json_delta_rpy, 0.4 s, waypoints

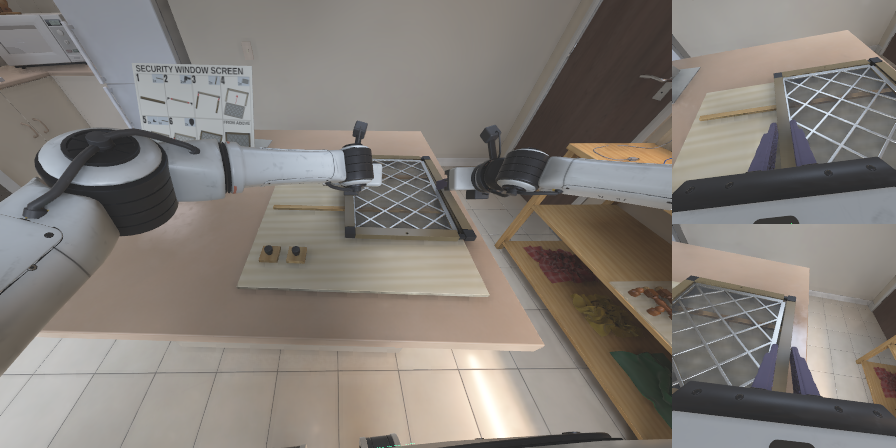R 656 -368 940, 76 -5 -64, -6 -100 1, 23. L 686 -91 946, 76 -9 -64, -12 -99 -1, 23. Base. Head -5 45. Camera 151 -7 1315, 70 -6 -71, -9 -100 0

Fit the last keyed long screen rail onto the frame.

{"right": {"position": {"x": -0.9, "y": -2.4, "z": 0.1}, "rotation": {"roll": 0.0, "pitch": -0.5, "yaw": -0.5}, "grip": 0.00}, "left": {"position": {"x": -1.2, "y": -9.9, "z": 1.8}, "rotation": {"roll": -0.1, "pitch": -0.1, "yaw": 0.0}, "grip": 0.00}, "head": {"pan": 0.2, "tilt": 0.0}}
